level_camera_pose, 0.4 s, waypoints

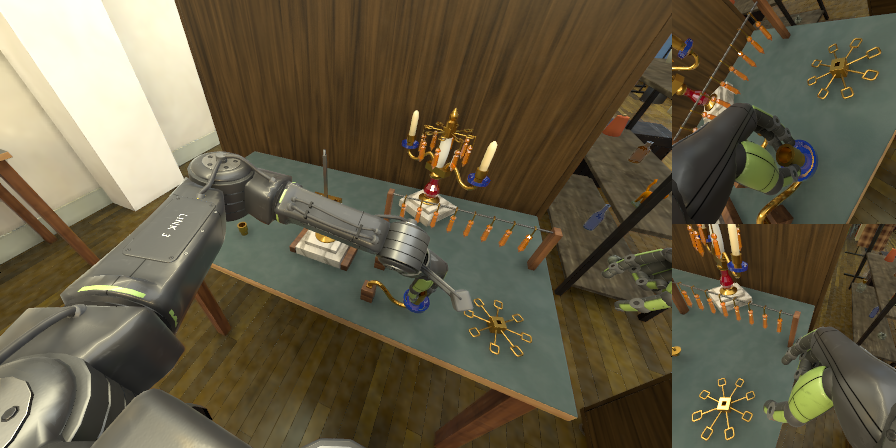R 476 369 249, -46 87 21, 41 0 91, 34, tips 15 13 124, 16 80 126, 6 43 74, -10 40 66, -21 39 59. L 180 482 314, -6 100 2, -81 -4 -59, 21, tips 17 -27 125, 25 -64 126, 6 -63 125, -10 -43 56, -22 -41 51. Base. Head 24 42. Camera 571, 0 67 74, 100 0 0
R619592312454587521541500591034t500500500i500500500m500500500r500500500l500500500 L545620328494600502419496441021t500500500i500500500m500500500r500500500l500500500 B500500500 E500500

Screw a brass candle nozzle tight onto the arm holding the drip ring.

R619592312454587520541500591034 L545620328494600501400494501006t500484495i498510497m500506498r500501501l501501501
